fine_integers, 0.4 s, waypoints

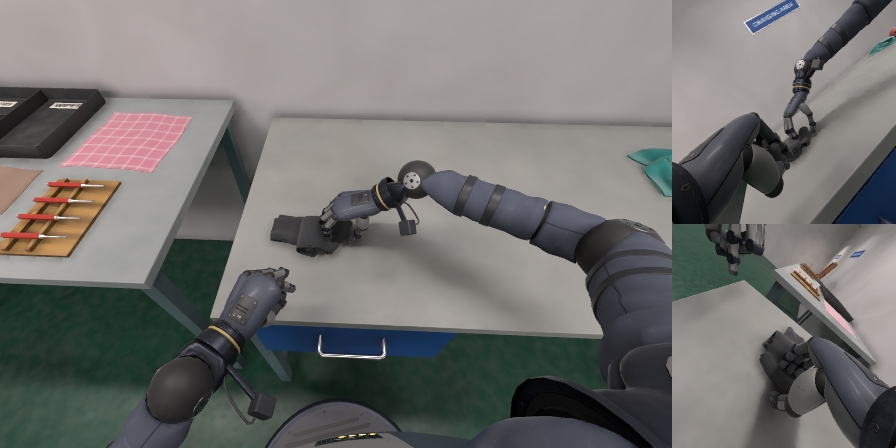R 514 -111 820, 6 20 -98, 24 95 21, 38, tips 15 20 124, 21 73 125, 4 73 125, -13 74 122, -28 76 109. L 373 19 877, 49 -41 -77, -59 49 -64, 0, tips 21 -44 80, 18 -48 125, 6 -43 75, -10 -40 66, -22 -38 60. Base. Head -12 52. Camera 122 -16 1376, 60 -13 -79, -21 -98 0
51413,-11064,82028,3875,30703,3212,3826,1515,2007,12406,2093,7344,12535,396,7322,12510,-1265,7386,12158,-2781,7600,10925,37309,1931,87719,-11545,24490,-8933,0,2128,-4425,8033,1764,-4780,12458,608,-4346,7450,-1005,-4013,6608,-2201,-3847,5954,0,0,0,-2086,9066

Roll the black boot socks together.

51463,-10901,81705,3887,30804,3271,2922,1525,2430,12404,2093,6844,12535,396,6823,12510,-1265,6886,12158,-2781,7100,10925,37384,1871,87706,-11531,24410,-8964,0,2132,-4488,8050,1700,-4788,12483,686,-4441,7510,-1004,-4014,6598,-2256,-3818,6008,-24,-5,16,-2070,9062
